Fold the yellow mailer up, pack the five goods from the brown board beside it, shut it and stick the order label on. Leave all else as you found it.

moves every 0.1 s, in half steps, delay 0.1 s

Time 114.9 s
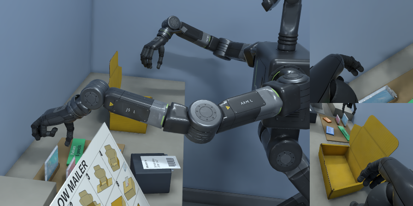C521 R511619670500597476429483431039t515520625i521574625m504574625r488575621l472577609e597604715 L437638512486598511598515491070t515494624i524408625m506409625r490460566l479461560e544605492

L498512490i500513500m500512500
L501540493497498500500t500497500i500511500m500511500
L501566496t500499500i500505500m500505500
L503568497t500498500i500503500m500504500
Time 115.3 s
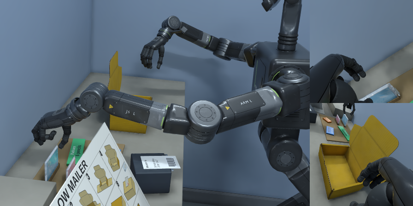C521 R511619670500597476429483431039t515520625i521574625m504574625r488575621l472577609e597604715 L436641510485598509598516492041t515480624i524425625m506424625r490460566l479461560e544606493

L503552497m500501500r500500499l500500499
L503526500t500499500
Lt500498500i500501500m500501500
L503498500t501492498i500504499m500504499r500499498l501500498
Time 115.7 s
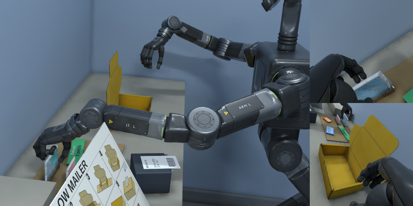C521 R511619670500597476429483431039t515520625i521574625m504574625r488575621l472577609e597604715 L436653510485598509598516492037t515479624i523427625m506427625r490460566l478461559e545611494

Lt500498500i500500501m501500500r500500501l501500500
Lt500494499i500502500m500503500r500500499l500500499
Lt499500501i500502501m500503501r500500501l500500501
Lt500498501i500505500r500500501l500500501
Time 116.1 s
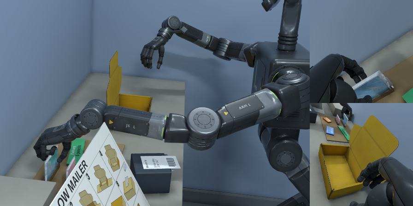C521 R511619670500597476429483431039t515520625i521574625m504574625r488575621l472577609e597604715 L436653510485598509598516492030t515474624i524429625m506430625r490460565l479461559e545611494

Lt500499501i500505500m500504500
Lt500496500i500506500m500505500
Lt500495500i500505500m500505500
Li500505500m500505500
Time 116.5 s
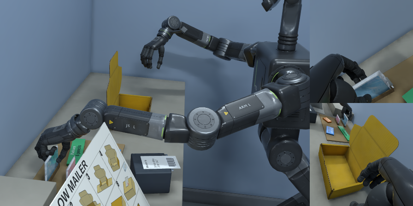C521 R511619670500597476429483431039t515520625i521574625m504574625r488575621l472577609e597604715 L436653510485598509598516492021t515471624i524436626m506435625r490460566l479461560e545611494

Lt500496500i500506500m500505500
Lt500496500i500506500m500505500
Lt500496500i500506500m500505500
Lt500496500i500506500m500505500
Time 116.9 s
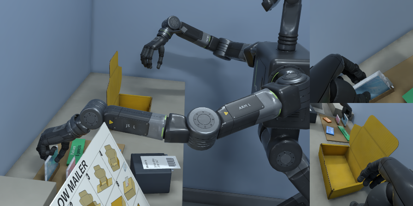C521 R511619670500597476429483431039t515520625i521574625m504574625r488575621l472577609e597604715 L436653510485598509598516492010t515466624i524442626m506441625r490460566l479461560e545611494

Lt500495500i500506500m500505500
Lt499500500i500501500m500505500
Lt500497499i499504499m500501499
Lt501490497i499506498m500503498r500500499l500500499
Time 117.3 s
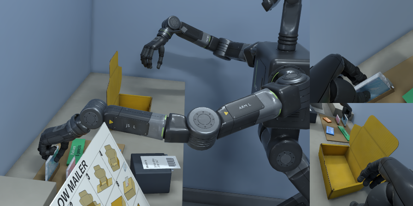C521 R511619670500597476429483431039t515520625i521574625m504574625r488575621l472577609e597604715 L436652510485598509598516492006t515466625i524445626m506446626r490460566l479461560e545611494

Lt502483495i498508497m500504497r500500497l501500497
Lt502482493i498509496m500507496
Lt501483494r500500497
Lt501483494i498511496m499508497r500500497l501500497
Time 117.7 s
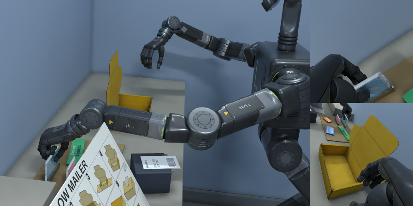C521 R511619670500597476429483431039t515520625i521574625m504574625r488575621l472577609e597604715 L436653510485598509598516492003t515464624i524446626m507446625r490460563l479461557e545611494

L501494498r500500497
L501480498r500500497
L503464500i497510496r500500497l500500498
L503448500
L503436500
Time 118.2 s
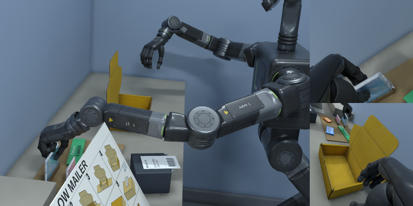C521 R510619670500597476429483431039t515520625i521574625m504574625r488575621l472577609e597604715 L436650510485599509598516492003t515464625i525447626m506446625r491460560l480461554e545610494

L501426498t502482494r499499498l500499498
L503424497
L503448500
L503478500
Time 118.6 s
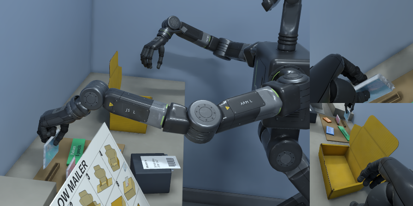C521 R511619670500597476429483431039t515520625i521574625m504574625r488575621l472577609e597604715 L436636510485598509598516492003t515465625i524447626m506446626r490460557l479460552e544604493

Lt503482494m500507496r500498499l500499499
hold
hold
hold
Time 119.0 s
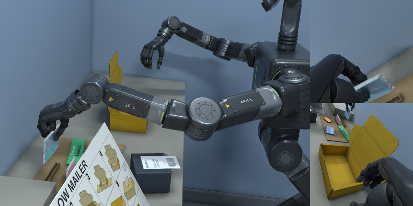C521 R511619670500597476429483431039t515520625i521574625m504574625r488575621l472577609e597604715 L436634510485598509598516492003t515465625i525447626m507446625r490458556l478459551e544603493

hold
L504496495
hold
hold
L503498500
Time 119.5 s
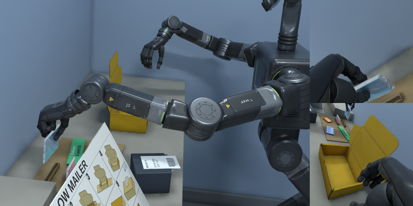C521 R511619670500597476429483431039t515520625i521574625m504574625r488575621l472577609e597604715 L436634510485598509598516492003t515464625i525447626m507446625r490458556l478459551e544603492

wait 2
L540494511509484492500e520506465
L579490523518470484500
L607488530524460480500
L610486530525458479500
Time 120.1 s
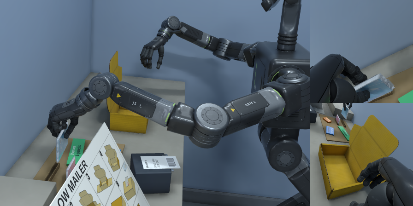C521 R510619670500597476429483431039t515520625i521574625m504574625r488575621l472577609e597604715 L446633513490598515599509506003t515464625i525447626m507446625r490458556l478459551e548605486

L613486532526458477500
L612488534527458476500
L610488535527456476500e529504467
L609488540526456475500e524500473
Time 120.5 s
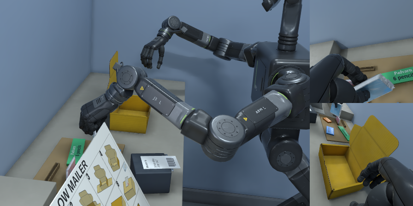C521 R511619670500597476429483431039t515520625i521574625m504574625r488575621l472577609e597604715 L468630521497595530593492535003t515464625i525447626m507446625r490458556l478459551e556608475

L597488555524458476500t504482494r500499499l500499500
L578490576524460476500
L550494597522464479500
L528498612519470482500
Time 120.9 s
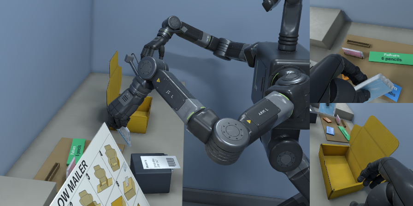C521 R511619670500597476429483431039t515520625i521574625m504574625r488575621l472577609e597604715 L486628533500589546577471557003t516464625i525447626m507446625r490457556l478458551e558609473

L512498615515474484500
L507498616515476484500
L507498616516474487500e452496582
L508500614516474487500e458482577
